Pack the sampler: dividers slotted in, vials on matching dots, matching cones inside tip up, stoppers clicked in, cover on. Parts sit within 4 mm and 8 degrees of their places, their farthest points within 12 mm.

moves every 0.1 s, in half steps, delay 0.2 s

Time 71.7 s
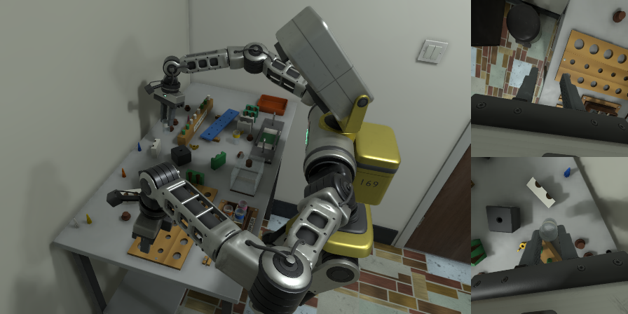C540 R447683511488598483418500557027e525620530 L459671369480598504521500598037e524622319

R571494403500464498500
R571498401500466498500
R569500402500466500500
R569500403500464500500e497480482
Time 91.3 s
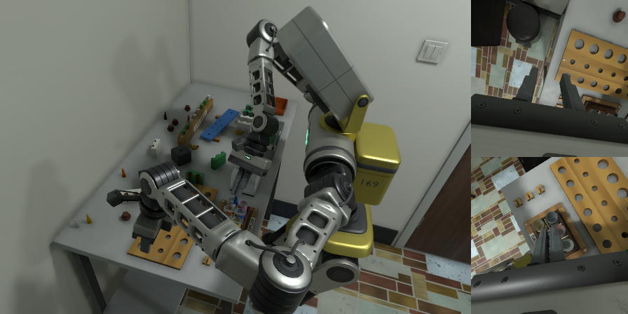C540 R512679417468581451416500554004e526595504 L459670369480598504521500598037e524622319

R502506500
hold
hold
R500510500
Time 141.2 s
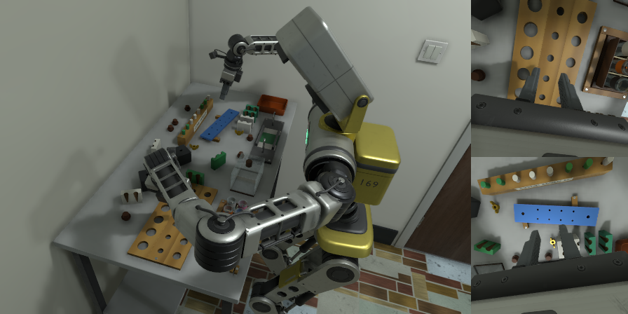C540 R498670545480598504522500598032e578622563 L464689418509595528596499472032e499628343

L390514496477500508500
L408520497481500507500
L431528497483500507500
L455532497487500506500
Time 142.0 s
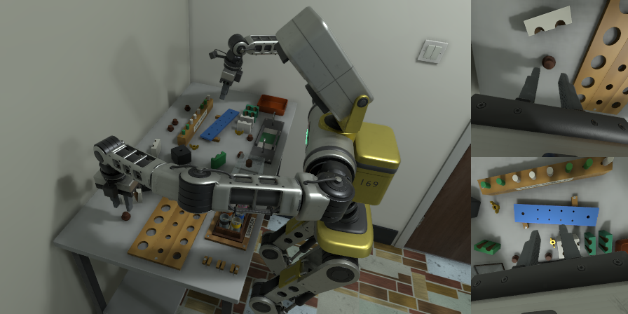C540 R498670545480598504522500598032e578622563 L428697417501600500596499472032e488633378

L500500498
L500504500500500500495
L501524504
L503544508
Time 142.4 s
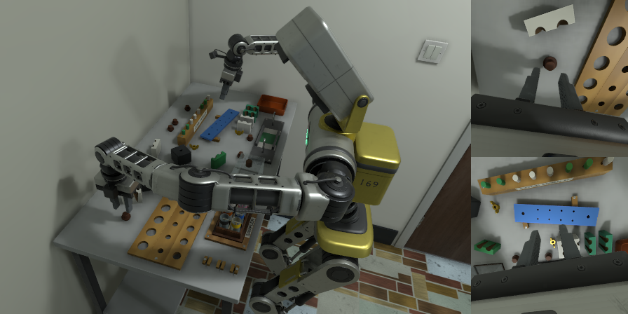C540 R498670545480598504522500598032e578622563 L428698417500600500596500472032e488634378

L503546506
L501534504
L500518502
L500506500
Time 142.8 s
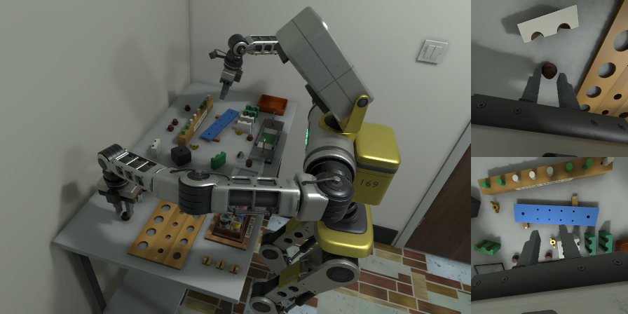C540 R498670545480598504522500598032e578622563 L428705418500600500596500472027e487637379

hold
hold
L500500500500500500473
hold
hold
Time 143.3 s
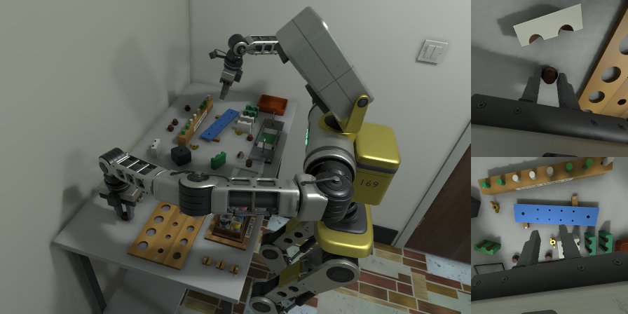C540 R498670545480598504522500598032e578622563 L428707418500600500596500472027e487639380

hold
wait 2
L502474500
L508448501
L529434501e506446465
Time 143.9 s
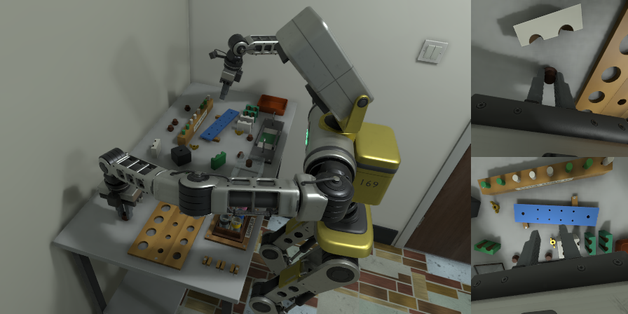C540 R498670545480598504522500598032e578622563 L428707418500600500596500472017e487639380

L553434503e511444445
L580442505e516448435
L600456506
L612474506
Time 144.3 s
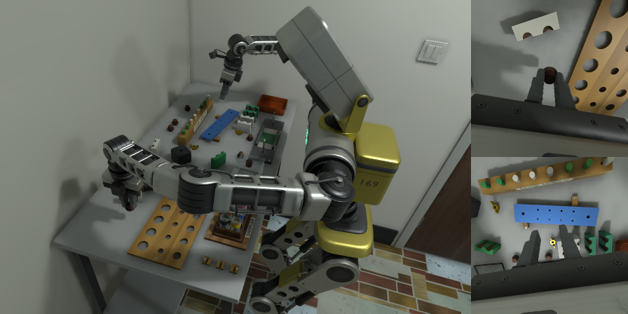C540 R498670545480598504522500598032e578622563 L434695419500600500596500472017e488629372

L617484507
L619490509
L619492509
L619492507e517480471
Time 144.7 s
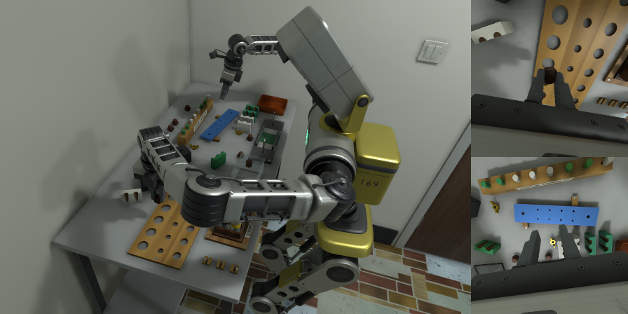C540 R498670545480598504521500598032e578622563 L457688420499600500596501472017e493621358

L619492507e515478479
L619492509e511480490
L617492509e506480501
L611494508e503478506
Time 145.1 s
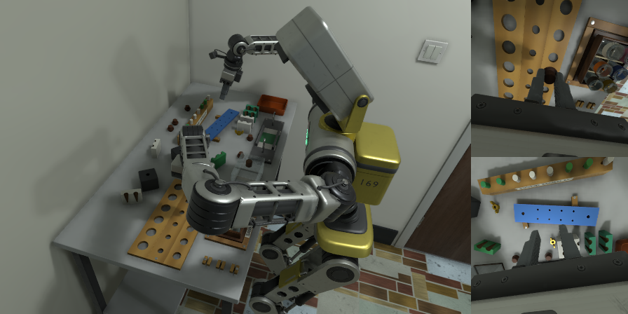C540 R498670545480598504522500598032e578622563 L483686422499600500596501472017e497617352

L601496508
L584502506
L568508505
L543516503
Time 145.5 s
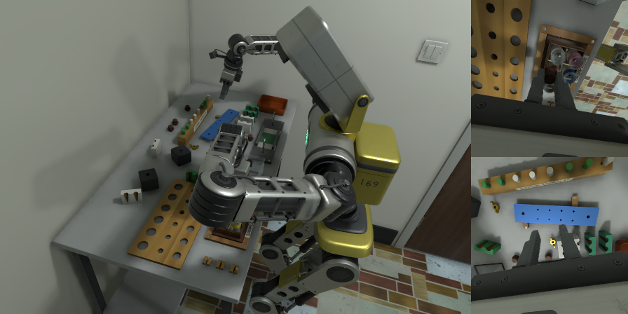C540 R498670545480598504522500598032e578622563 L507684423499600500596501472017e498612354

L521520503
L508514501
hold
hold
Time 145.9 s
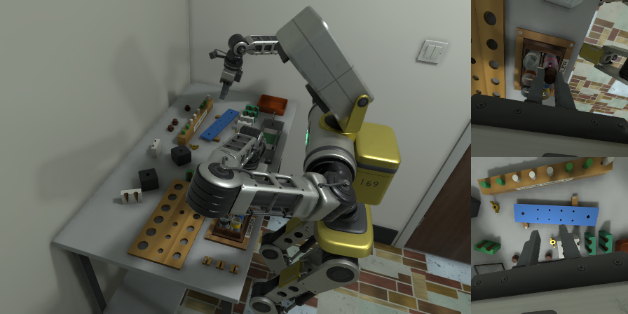C540 R498670545480598504522500598032e578622563 L517687424500600500596500472017e496612358

hold
hold
L498508502
L498518502
L500520502
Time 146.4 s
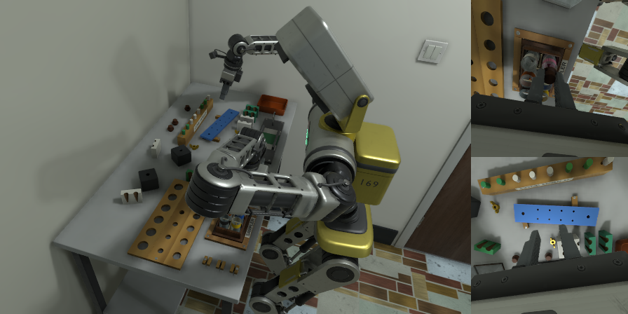C540 R498670545480598504522500598032e578622563 L517688424500600500596500472017e496613358

L500518500
L500518500502500502500
L500520500
L500524500500500500500
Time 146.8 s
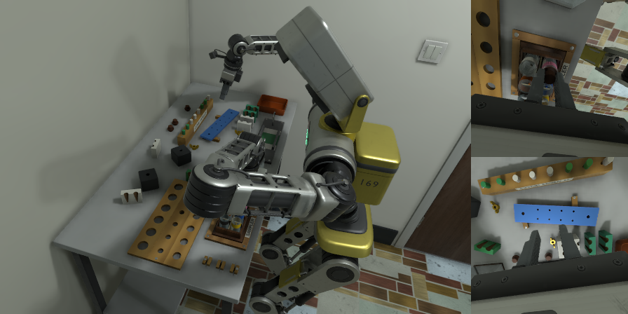C540 R498670545480598504522500598032e578622563 L517692424500600500596500472017e495615359

L500530500
L500534500e493512507
L500536498
hold
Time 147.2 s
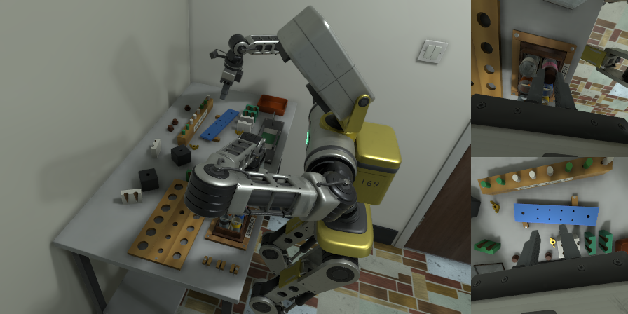C540 R498670545479598504522500598032e578622563 L517692425499600500596501472017e494615360

R496502501 L496502501500500500500
hold
hold
hold
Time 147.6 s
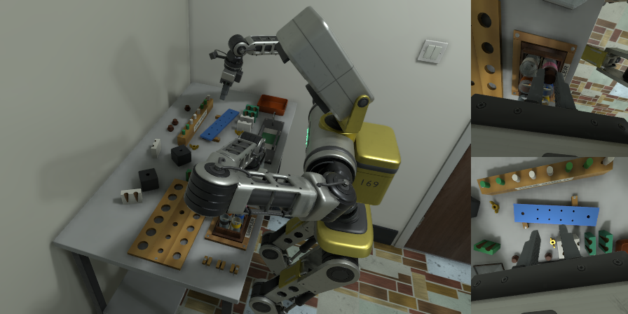C540 R498671545480598504522500598032e578622563 L517692425499600500596501472017e495614360

hold
L502500498499500496500
L504498497
L504496497500500498500
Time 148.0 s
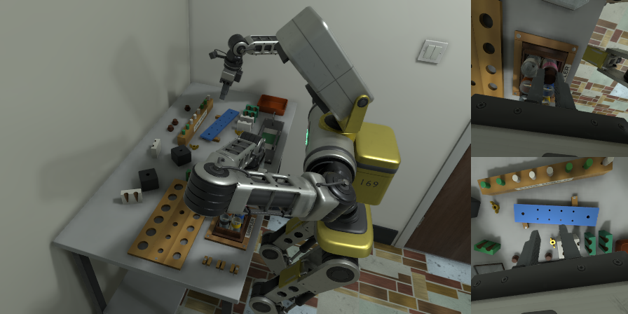C540 R498670545480598504522500598032e578622563 L517692425499600500596501472017e495614360

hold
L502500500
L502504500
hold
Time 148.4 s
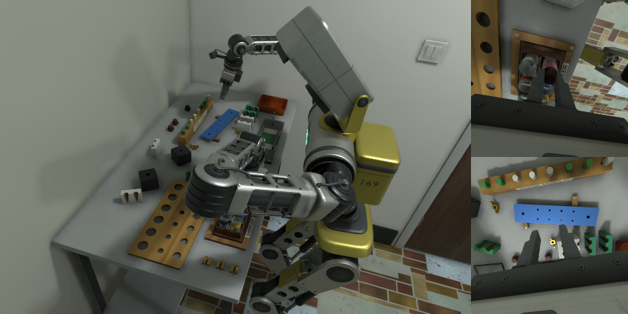C540 R498670545480598504522500598032e578622563 L517691424500600500596500472017e495614359

L500502500
hold
hold
L500502500500500500510
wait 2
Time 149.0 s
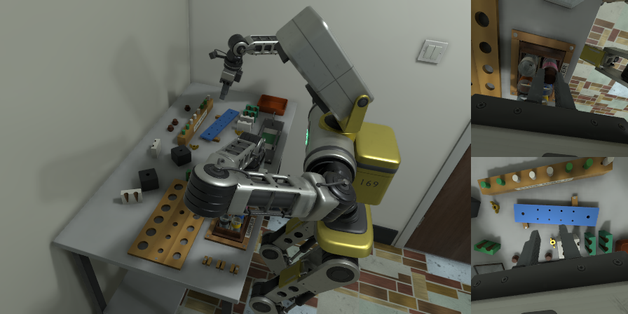C540 R498670545480598504522500598032e578622563 L518692424500600500596500472017e495614360

hold
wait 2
R481512519501496504500 L493474493502490500500
R458526539501494506500 L481450483504478499500
R440538556501492508500 L459452460504462499500
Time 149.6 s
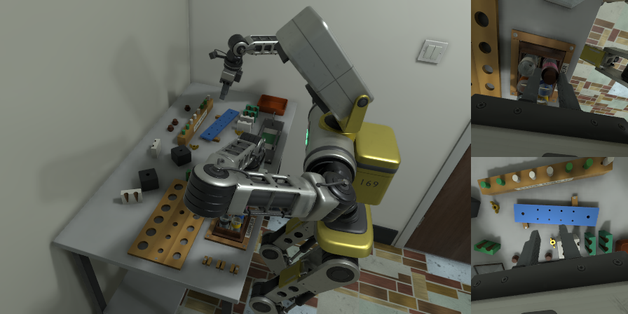C540 R498670545480598504522500598032e578622563 L518692424500600500596500472027e495615360

R430542566504490512500 L435468440506448499500
R423546573504488513500 L423476428508440499500e560520397
R419548576502488514500 L423480424508438501500e564522408
R421548574500488514500 L421482426507436503500
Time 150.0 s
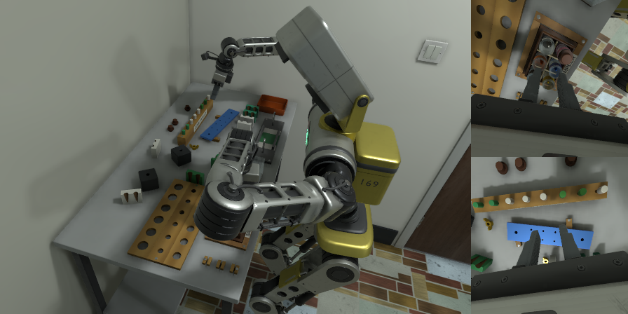C540 R486678556474596504516500599032e572623562 L509683416500600504600500498027e503614344

R428546569502490514500 L421482426507436503500
R440544556502492512500 L421482424507438503500
R454542542502492510500 L421482424505438505500
R472536527501494508500 L421482426503438506500
